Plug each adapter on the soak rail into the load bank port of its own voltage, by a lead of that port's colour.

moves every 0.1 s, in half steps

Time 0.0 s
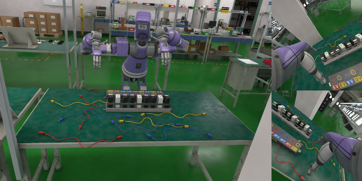C524 R437613616500600500519500402096t515488623i521606624m504606625r487607622e396603693 L552595600500600500481500598096t515512623i521394624m504394625r487393622e602577667

hold
R500494500 L500494500e497508495
R500480500e500482500 L498478501e488514486
R500462500e499466503 L499462503e482508483
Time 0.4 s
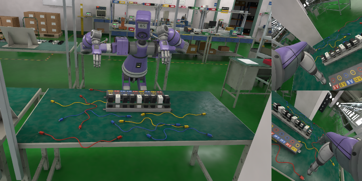C524 R437610616500600500519500402096t515488623i521606624m504606625r487607622e396601693 L552591600500600500481500598096t515512623i521394624m504394625r487393622e601579665

R500450500e499450506 L501450502499500498500e480494487
R501446502500500500500e498440508 L500446500e476486489
R500448500e498440508 L500450500500500500500e475484490
R499456498e498444508 L499458498e476488492
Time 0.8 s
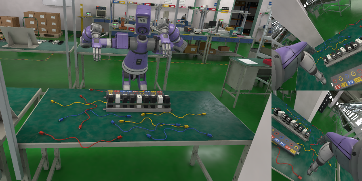C524 R437598616500600499519499402096t515488623i521606624m504606625r487607622e396588694 L552579601500600499481501598096t515512623i521394624m504394625r487393622e596576663

R500468500e498454508 L501470497e478494495
R502492499 L501494497e481514493
L499502498502500499500e484516494
hold
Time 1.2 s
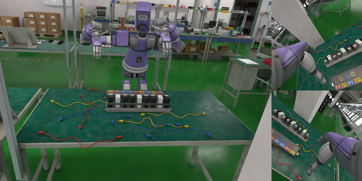C524 R437596616500600500519500402096t515488623i521606624m504606625r487607622e396582696 L552577600500600500481500598096t515512623i521394624m504394625r487393622e592577661

L500498500500500500500
hold
hold
Li499500500m500504500
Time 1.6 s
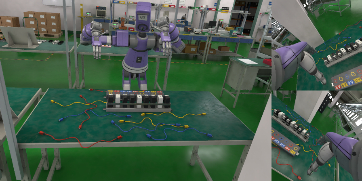C524 R437596616500600500519500402096t515488623i521606624m504606625r487607622e396582695 L552577600500600500481500598096t515512623i521394624m504394625r487393622e592577661

L500500500i498500500m500524497r500516501
Li496500500m501550480r500544493
Li495500500m502555456r502562465
Lm502534457r503547448
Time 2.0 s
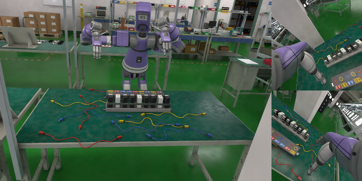C524 R437596616500600500519500402096t515488623i521606624m504606625r487607622e396582695 L552577600500600500481500598074t515512623i516395624m505452594r488451601e592577661

Lm501512474r502519457
Lr501504481
Lm500501495r500501493
Lr500500496
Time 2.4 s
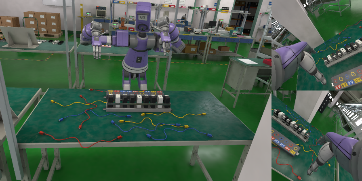C524 R437596616500600500519500402096t515488623i521606624m504606625r487607622e396582695 L552577600500600500481500598071t515512623i515396624m506456576r490460568e592577661

Ri499500500m500496500
Ri497500500m500476497r500484501
Ri496500500m501449480r500456492
Ri495500500m502445456r502438465
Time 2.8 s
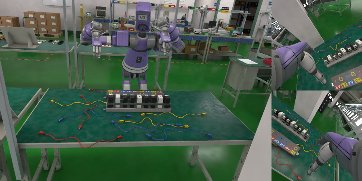C524 R437596616500600500519500402083t515488623i518605624m505566614r487574619e396582695 L552577600500600500481500598071t515512623i515396624m506456575r490459566e592577661

Rm502466457r503453448
Rm501488474r502479458
Rm501498492
Rm500499495r500499493
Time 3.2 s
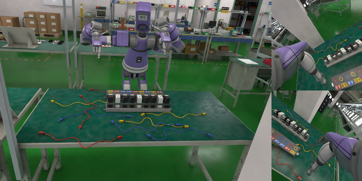C524 R437596616500600500519500402072t515488623i515605624m506544578r490539570e396582695 L552577600500600500481500598071t515512623i515396624m506456575r490459566e592577661

Rr500501496
hold
hold
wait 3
R499500506497500495500t500505502i500489502e501532494 L512494504499502503500t500495501i500505501e516494506
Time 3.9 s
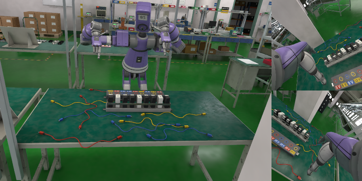C524 R437596616500600500519500402072t515488623i515605624m506543575r490540566e396582695 L552577600500600500481500598071t515512623i515396624m506456575r490459566e592577661

R501504509495500489500t500511502i500483500e506570487 L529490507498506508500t500489501i500511501e544492519
R509514506493498483500t500511501i500484496 L548502514497512514500t500488501i500512500e566510528
R520520494493494478500t500511499i500488489 L565518522496514519500t500489499e579536537
R536532471497490478500t500509495i501489484 L576534532495514522500t500489493i500508490
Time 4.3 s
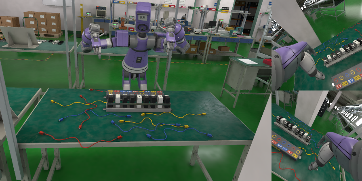C524 R440598617513599495520492402049t515500625i515585620m506543575r490540566e398599693 L561578603491600498489501599051t515499624i515410625m506456575r490459566e605580667

R548540449501488480500t500510490i501490488e506502484 L582540542497514524500t500488486i500511483
R550542441503488483500t500512484i501490494e517508460 L581542547498510523500t501489484i501510484
R548540438506490487500t500510486i501490498e533530440 L576540550500506522500t501490489i501509491
R548538435505490489500t501511491i501494499e545538427 L572542555502502521500t501488495i501510498
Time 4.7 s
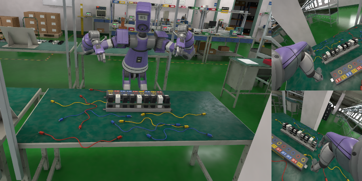C524 R451607605526597499528492404027t516515609i517571608m506543575r490540566e402602685 L578587613473596497496502600029t516484608i516423608m506456575r490459566e622595681

R550538434504492492500t501510497i501495500 L573544564502500521500i501511500
R545536444504494495500t501510500i500499500 L572544573503496519500t501491499i501505500
R532526457503496498500t500501500i501496499m500500499r500500499 L566538574502494518500t500498499i500501499
R521520470503496498500t500495500i500499500 L562538579502492518500t500499498i501506497m500500498r500500498
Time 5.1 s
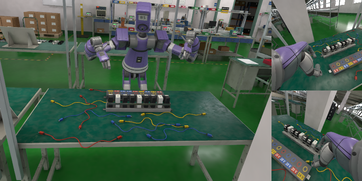C524 R460614593530595505533495406015t517525607i517567608m506543574r490540566e413609671 L593596629459591497493501600014t517473607i517432608m506457575r490459566e635605703

R514512481t500499500i500498500 L558536581503492515500t499504500i500502500m500500499r500501500
R507506493t501503500 L550530580503492512500t500498501m500500501e526506619
Rm500500501r500500501 L542528578502492511500t500496499i500503499m500500501r500500499e509518604
Rt500504500 L533524569504492509500t501498500i500500501r500499500e495536575
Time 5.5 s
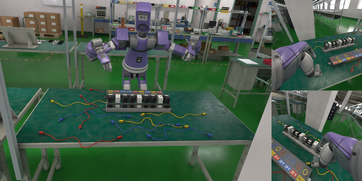C524 R462616590531595506534495406014t517525607i517566608m506543574r490540566e415610669 L604602646451587494487499599012t517473606i518435607m506457574r490460566e641608730

Rt500506498i501493498m500500499r500500499 L527520559503492508500t500499499i500502499
R499502498t500502500i500500501m500501500r501500500 L520518545t501500501i500498501r500500501
Rt500503499i500498499r500500499 L513514530502498503500
Rt500499501i499503501m500500501r500500501 L507508514
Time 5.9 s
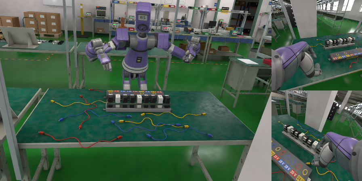C524 R462616590531595506534495406009t517529606i518564608m506544574r490540566e415610669 L608606656447585493483498599011t518472606i518435608m506457574r490460566e637617738

L503504505503498501500
hold
Ri500501500
hold
B501499500
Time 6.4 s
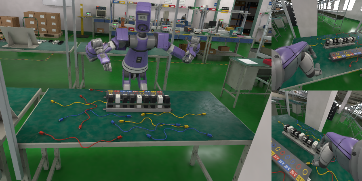C524 R462616590530595506534495406011t517529607i518565608m506543574r490540566e415610669 L609606657447585493482497598011t518472607i518434608m506457574r490460566e637617738

B503496502
B506492504
B510488506
B513485507
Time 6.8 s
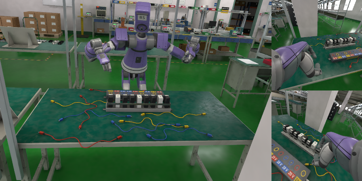C524 R461616587530595506535495406011t517529607i518565608m506543574r490540566e413610665 L607606655447585492481497598011t518472607i518434608m506457574r490460566e634617736

B516481509
B519478511
B521475512
B523472513
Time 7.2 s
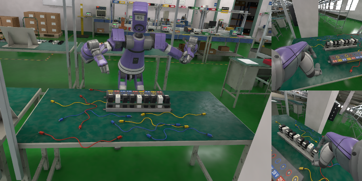C524 R458616575530595507537495407011t517529607i518565608m506543574r490540566e408610652 L602606648448585491478497598011t518472607i518434608m506457574r490460566e627617730

B526469515
B528467516
B529466517
B530464517
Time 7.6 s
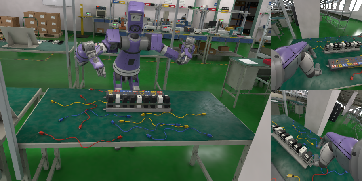C524 R455616558530595508542495409011t517529607i518565608m506543574r490540566e401610632 L595606638448585488473497596011t518472607i518434608m506457574r490460566e616617721

B530464517
B532463518
B532463518
B532462518
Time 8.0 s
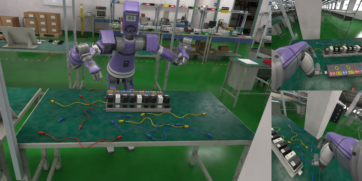C524 R452616538529595510547495412011t517529607i518565608m506543574r490540566e394610609 L587606626449585485468497595011t518472607i518434608m506457574r490460566e604617710

B531464518
B530465517
B529465517
B528467516
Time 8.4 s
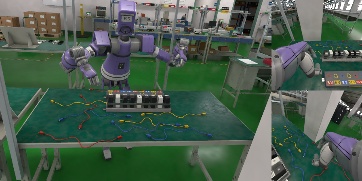C524 R450616519529595512552495414011t517529607i518565608m506543574r490540566e388610587 L581606613450585483463497593011t518472607i518434608m506457574r490460566e592617698

B525470514
B524472513
B522474513
B519477511
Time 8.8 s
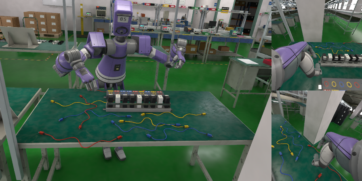C524 R449616503528595513555495417011t517529607i518565608m506543574r490540566e385610568 L576606603450585481459497591011t518472607i518434608m506457574r490460566e584617688

B516481509
B513485507
B510488506
B507491504
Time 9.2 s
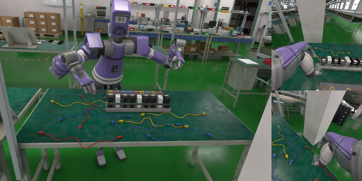C524 R449616494528595514557495418011t517529607i518565608m506543574r490540566e383610558 L573606597451585480457497590011t518472607i518434608m506457574r490460566e579617683

B503495502
hold
hold
hold
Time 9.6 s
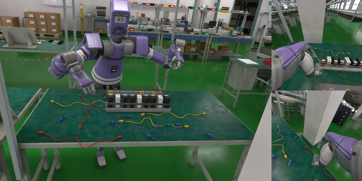C524 R449616493528595514557495418011t517529607i518565608m506543574r490540566e382610557 L572606597451585479457497590011t518472607i518434608m506457574r490460566e578617682

hold
hold
hold
hold
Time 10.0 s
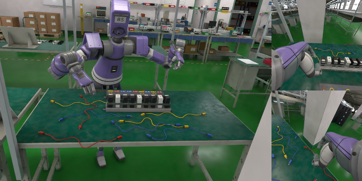C524 R449616493528595514557495418011t517529607i518565608m506543574r490540566e382610557 L572606597451585479457497590011t518472607i518434608m506457574r490460566e578617682

R513508491502498499500
R527520480
R541532471504496499500
R552540463506496498500
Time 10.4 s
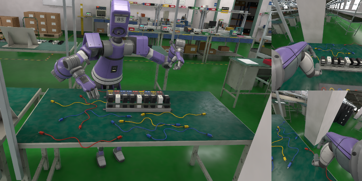C524 R456621488528594517559497420011t517529607i518565608m506543574r490540566e388612553 L572606596451585479457497590011t518472607i518434608m506457574r490460566e578617682

R560550456504496499500
R566560454503496498500
R564566455503496498500
R562570459503496498500
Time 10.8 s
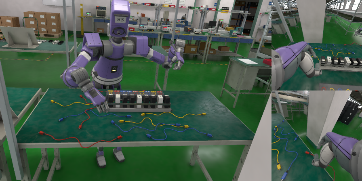C524 R470635478529593522562499422011t517529607i518565608m506543574r490540566e404614548 L572606596451585479457497590011t518472607i518434608m506457574r490460566e578617682

R556576465502498499500
R551582471500498500500
R543584479500498500500
R536584486
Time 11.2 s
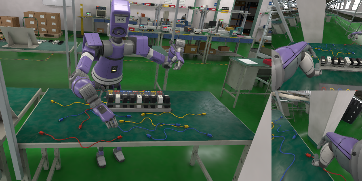C524 R480653473529593524564500423011t517529607i518565608m506543574r490540566e419616546 L572606596451585479457497590011t518472607i518434608m506457574r490460566e578617682

R524570494500500500500
R514558500
R507540500
R503524501
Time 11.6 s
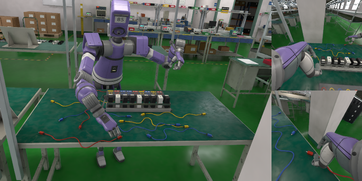C524 R483664473529593524564500423011t517529607i518565608m506543574r490540566e425618547 L572606596451585479457497590011t518472607i518434608m506457574r490460566e578617682

R501512502
hold
hold
hold
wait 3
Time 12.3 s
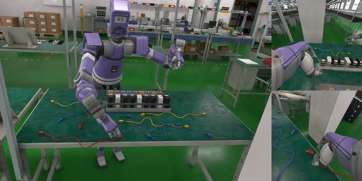C524 R484665473529593524564500423011t517529607i518565608m506543574r490540566e425618547 L572606596451585479457497590011t518472607i518434608m506457574r490460566e578617682

R511508505500502500500
R518516510
R522526512
R521532510
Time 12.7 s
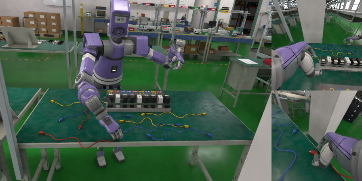C524 R487669475529593524563500422011t517529607i518565608m506543574r490540566e426620548 L572606596451585479457497590011t518472607i518434608m506457574r490460566e578617682

R512528507
R504518502
hold
R500502500500502500500
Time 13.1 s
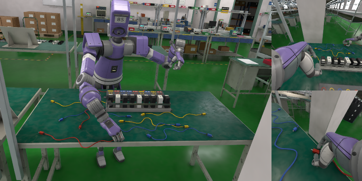C524 R488672475529593524563500422011t517529607i518565608m506543574r490540566e428622549 L572606596451585479457497590011t518472607i518434608m506457574r490460566e578617682

hold
hold
hold
R500504500
R500510500500498500500
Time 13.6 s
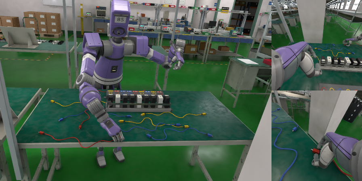C524 R488673475529593523563500422011t517529607i518565608m506543574r490540566e428622549 L572606596451585479457497590011t518472607i518434608m506457574r490460566e578617682

R500512500
R500500500
hold
hold
hold
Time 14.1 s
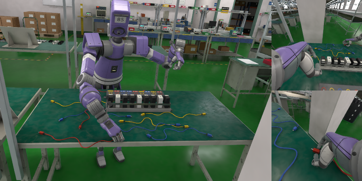C524 R488673476529593524563500422011t517529606i518565608m506543574r490540566e428622549 L572606596451585479457497590011t518472607i518434608m506457574r490460566e578617682

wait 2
Rt500501500i500499500
Rt500505500i500495500
hold
Ri501495500
Rt500502500i501495500
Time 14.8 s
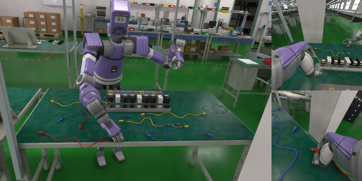C524 R488673476529593524563500422004t518533606i518560608m506543574r490540566e428622549 L572606596451585479457497590011t518472607i518434608m506457574r490460566e578617682

Ri501495500
Rt500502500i500497500
Rt501504497i501494496m500500499r500500498
Rt501511493i502488492m500500497r500500497
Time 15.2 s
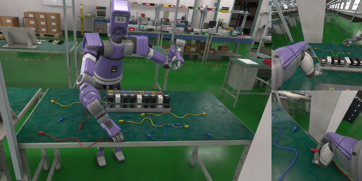C524 R488673476529593524563500422001t518534606i519557608m506543574r490541565e428622549 L572606596451585479457497590011t518472607i518434608m506457574r490460566e578617682

Rt502517489i504483488
Ri504484489m500500497r500500497
Rt502518490i504482489m500500497r500500497
Rm500500497
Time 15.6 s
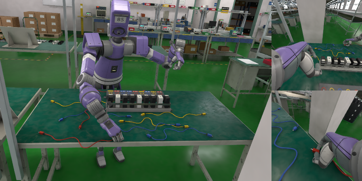C524 R488673476529593524563500422001t518534606i518557608m506543569r490541561e428622549 L572606596451585479457497590011t518472607i518434608m506457574r490460566e578617682

R500496500m500500497r500500497
R501482502t502519489i504482488m500500497
R506464506497498502500
R513448516488496508500m500500497r500501497
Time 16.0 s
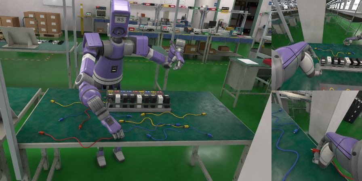C524 R489668476527594522564499423001t518534606i518557608m506543566r490541559e427622549 L572606596451585479457497590011t518472607i518434608m506457574r490460566e578617682

R519438526482492512500
R526440536478488517500
R532444541474488519500m500501498r500501499
R535454546474486519500
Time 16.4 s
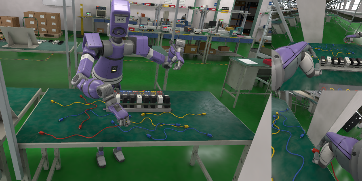C524 R495655484514599506570494429001t518534606i518557608m506544563r490542556e420624550 L572606596451585479457497590011t518472607i518434608m506457574r490460566e578617682

R532462546474486519500
R535464549473484520500
R534466547473484520500
R536468548472484519500
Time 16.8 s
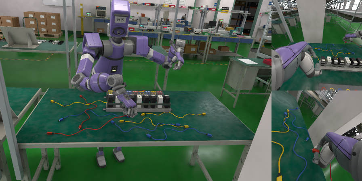C524 R501648493499599485579492439001t518534606i518557608m506544563r490542556e420624550 L572606596451585479457497590011t518472607i518434608m506457574r490460566e578617682

R536474548473484518500
R536476551474482519500
R534476552474484519500
R535476553472484519500
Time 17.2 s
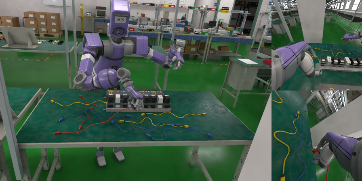C524 R509642504488592464587492451001t518534606i518557608m506544563r490542556e424623550 L572606596451585479457497590011t518472607i518434608m506457574r490460566e578617682

R535480553473482518500
R535480553473482518500
R536480558473482518500
R536482558473482518500e531488496
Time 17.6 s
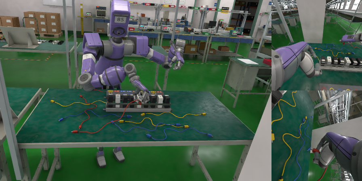C524 R516637516483581443594495465001t518534606i518557608m506544563r490542556e430623549 L572606596451585479457497590011t518472607i518434608m506457574r490460566e578617682

R537484560474480515500
R539484563474480515500
R537484564474480515500
R539486567473480513500
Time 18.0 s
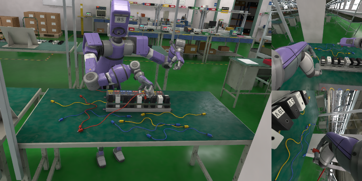C524 R525633529485565425598500481001t518534606i518557608m506544563r490542556e438621550 L572606596451585479457497590011t518472607i518434608m506457574r490460566e578617682

R539488570471480510500
R541488573472480509500
R542492575473480506500
R541496576473480503500e545496514
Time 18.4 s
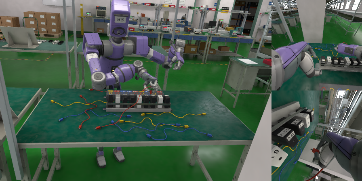C524 R534630545495546412600503496001t518534606i518557608m506544563r490542556e448621552 L572606596451585479457497590011t518472607i518434608m506457574r490460566e578617682

R537500571475482502500e541496516
R531506561478486500500e535504517
R525514548484490498500e527508518
R514518529492494498500
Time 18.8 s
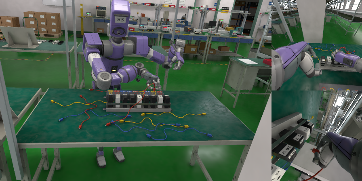C524 R541631557504533406600503505001t518534606i518557608m506544563r490542556e456621556 L572606597451585479457497590011t518472607i518434608m506457574r490460566e578617682

R507518514
hold
R501504502500500500500
hold
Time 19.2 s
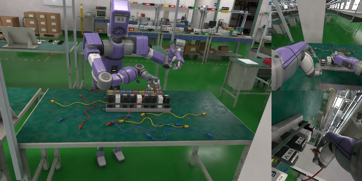C524 R542633558504532405600502505001t518534606i518557608m506544563r490542556e457622557 L572606596451585479457497590011t518472607i518434608m506457574r490460566e578617682

hold
hold
hold
hold
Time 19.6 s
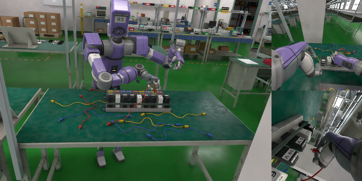C524 R542633558504532405600502505001t518534606i518557608m506544563r490542556e457622557 L572606596451585479457497590011t518472607i518434608m506457574r490460566e578617682

hold
hold
R499514498t501518489i504482486m500501500r500501499
R496528498502500503500
R496526498
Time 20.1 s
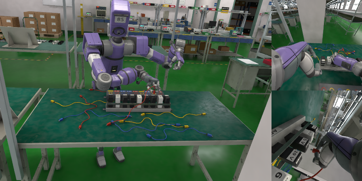C524 R541637558504533406600504505002t518534606i519557608m506545563r490543555e456624558 L572606596451585479457497590011t518472607i518434608m506457574r490460566e578617682

R499518498
R500510500
R500506500
R500506500
